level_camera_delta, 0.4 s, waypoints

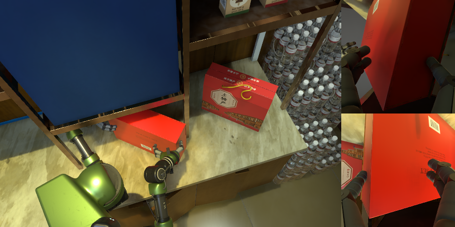R -82 1345 596, -11 60 79, -98 6 -18, 108, tips 0 -64 145, 12 60 147, -12 60 147. L -370 1354 759, 91 42 4, -12 16 98, 101, tips 0 61 145, 12 -57 147, -12 -57 147. Camera 1571, -4 86 50, 100 5 0

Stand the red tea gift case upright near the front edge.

R488482506501494500485t500533502i500500500m500500500 L510482494501507498484t500468501i500500500m500500500
